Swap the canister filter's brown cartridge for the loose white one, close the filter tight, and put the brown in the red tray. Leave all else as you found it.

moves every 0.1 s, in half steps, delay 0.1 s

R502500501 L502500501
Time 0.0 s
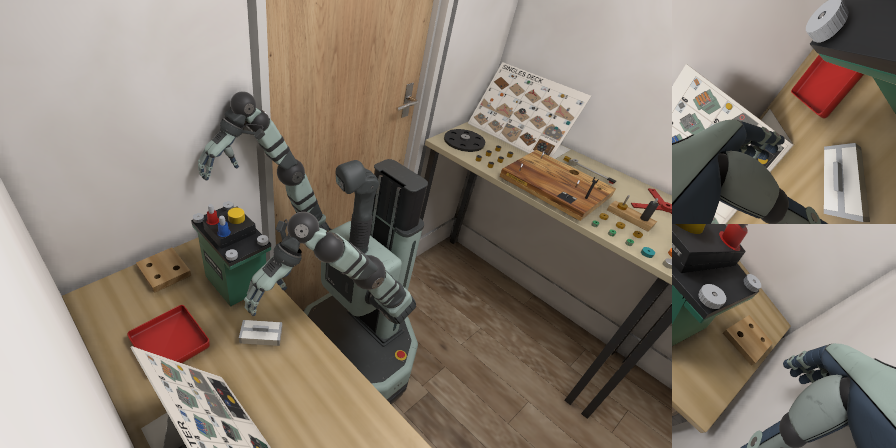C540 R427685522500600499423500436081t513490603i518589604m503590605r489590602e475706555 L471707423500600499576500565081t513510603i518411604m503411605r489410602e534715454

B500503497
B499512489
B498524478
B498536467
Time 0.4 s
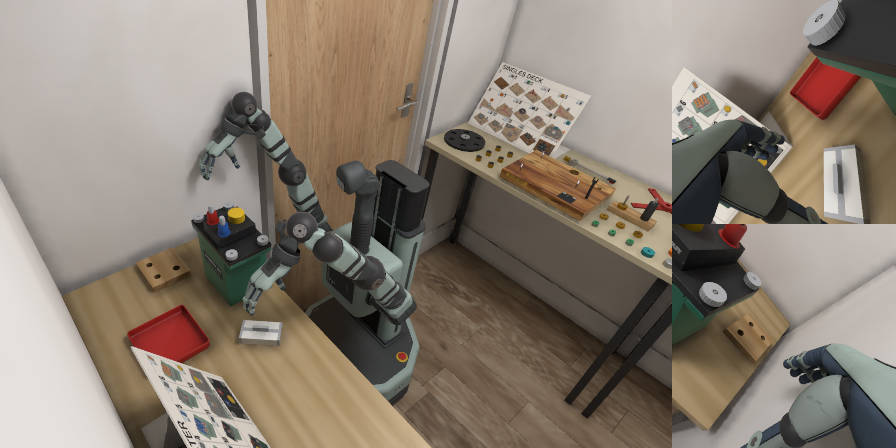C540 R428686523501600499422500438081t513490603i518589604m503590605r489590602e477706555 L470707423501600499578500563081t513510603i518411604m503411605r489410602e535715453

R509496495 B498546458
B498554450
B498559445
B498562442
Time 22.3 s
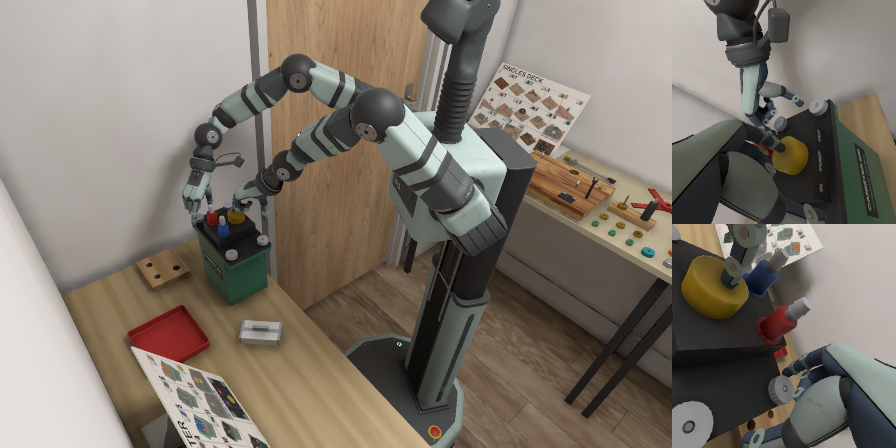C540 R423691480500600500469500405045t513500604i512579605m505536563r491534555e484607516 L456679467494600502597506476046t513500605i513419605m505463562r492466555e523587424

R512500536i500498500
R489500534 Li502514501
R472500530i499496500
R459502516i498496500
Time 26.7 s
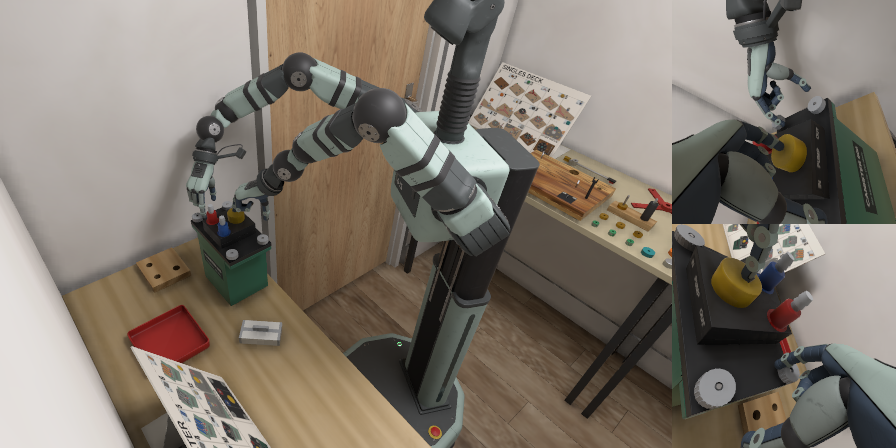C540 R423689486501600499473499404044t513500604i526578606m505536563r491534555e483610520 L456679467495600502597506477048t513500605i513416604m505463562r492466555e523588425

R499506479i484497499 Li501526501
R510504492i485500498
R518502509i489499499 Li499525500
R518500527i491497499
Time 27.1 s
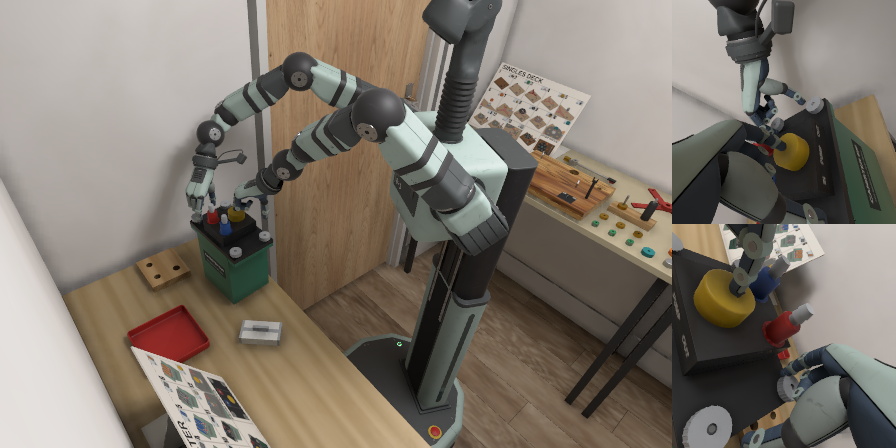C540 R424690481500600499471499404043t513500604i513576605m505536563r491534555e484606517 L456679467495600502597506476046t513500605i515420606m505463562r492466555e523587424

R509500539i494496500 Li499523499
R492500541i495493500 Li498522499
R473500534i496493500
R460500513
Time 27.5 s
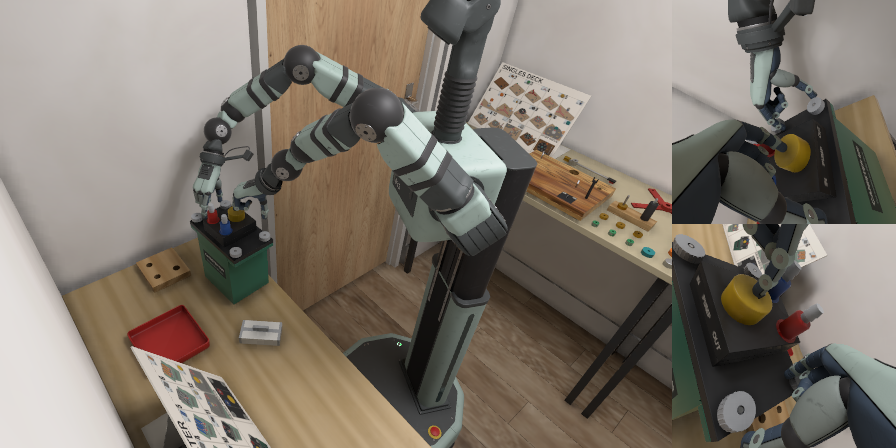C540 R427690487500600499470499405044t513500604i510576606m505536563r491534555e485604519 L455679468494600503597506476045t513500605i515421605m505463562r492466555e523587424

R466500489i501502500 Li499522499
R478498472i502504500
R491498461 Li499520500
R508498452i503503500
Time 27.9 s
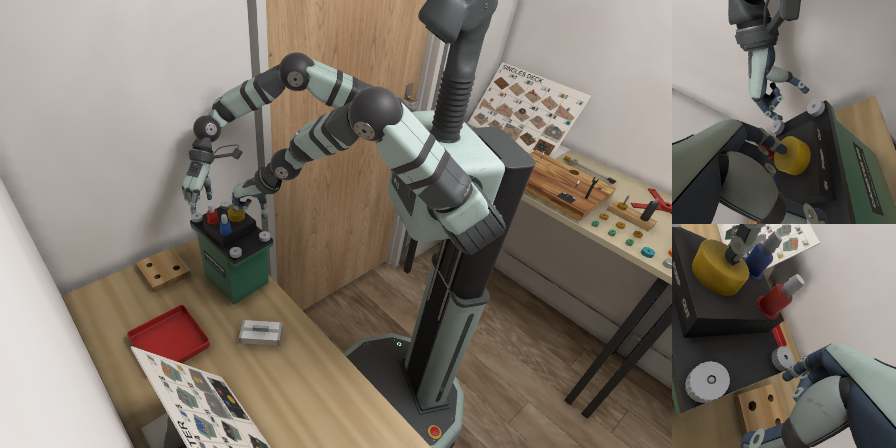C540 R419690488500600499469499405043t513500604i510576606m505536563r491534555e483609520 L455679468494600503597506475044t513500605i513423605m505463562r492466555e523587424

R518500453
R516500469i504503500 Li499520500
R507498489
Ri500499500 Li499521500
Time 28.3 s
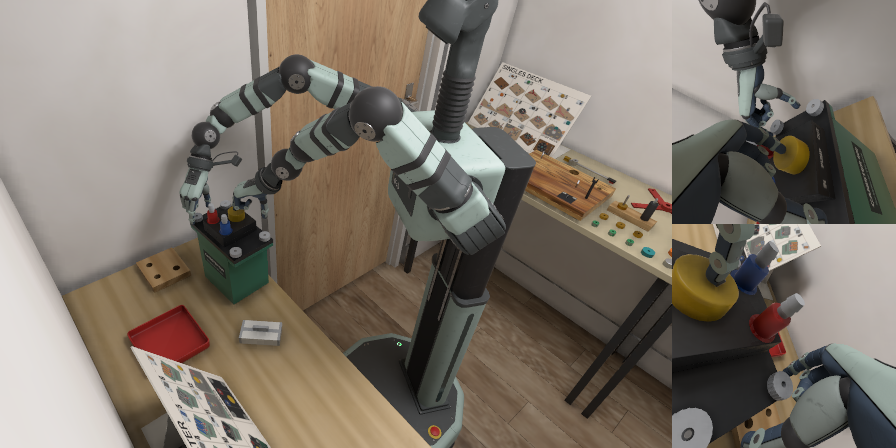C540 R421690480500600500469499405045t513500604i513579605m505536563r491534555e483608516 L455679468495600503597506475045t513500605i513421605m505463562r492466555e523587424

Ri499499500
hold
hold
R501500494
R504500493
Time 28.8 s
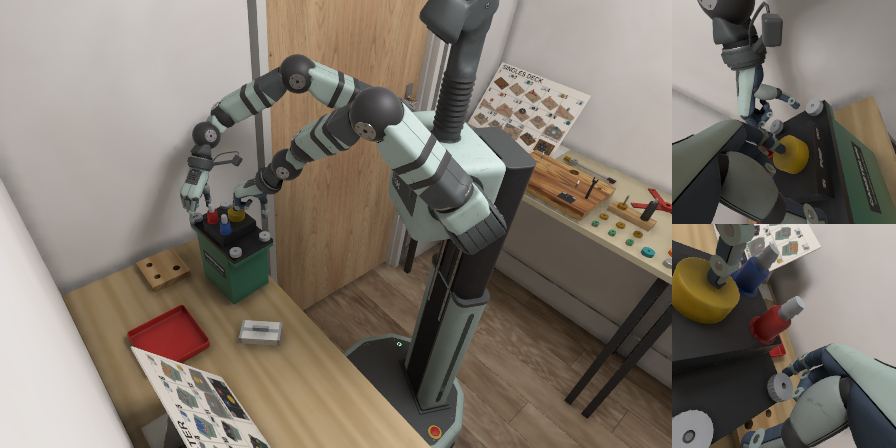C540 R421690480500600499469499405045t513500604i513579605m505536563r491534555e483608516 L455679468495600503597506475045t513500605i512421605m505463562r492466555e523587424

Li500521500
R501498496
hold
hold
L512518486
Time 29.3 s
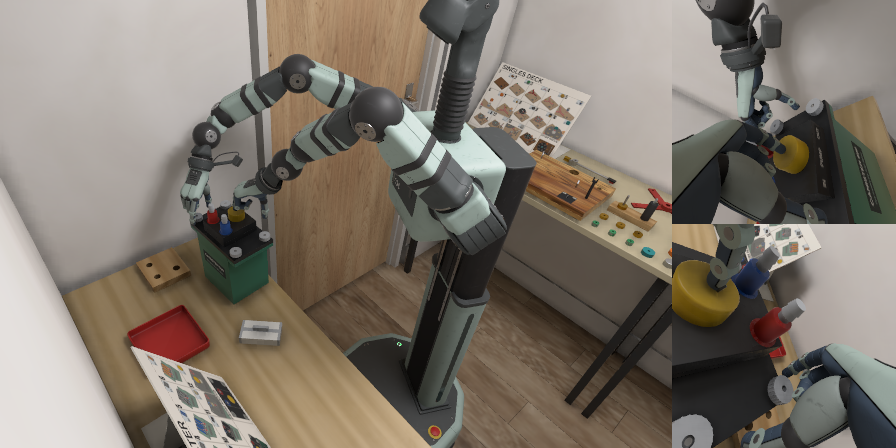C540 R421690479500600499469499405045t513500604i513579605m505536563r491534555e484608515 L455679468495600503597506475045t513500605i513421605m505463562r492466555e523587424

L512504486
L509490488
L507478496498496491500
L502476507499490496500i500502500
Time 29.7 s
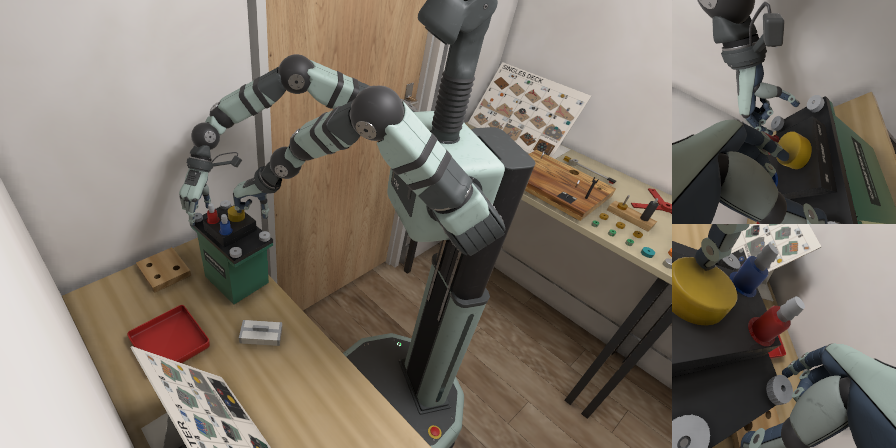C540 R420690479500600500469500405045t513500604i513579605m505536563r491534555e484608515 L456678467498600501597502476038t513500605i512436606m505463562r492466555e524586424

L498488518499484498500i500486500
L496506517498488500500i500482500
L498520508i500485500e482520506
L503524497500498500500e480520491
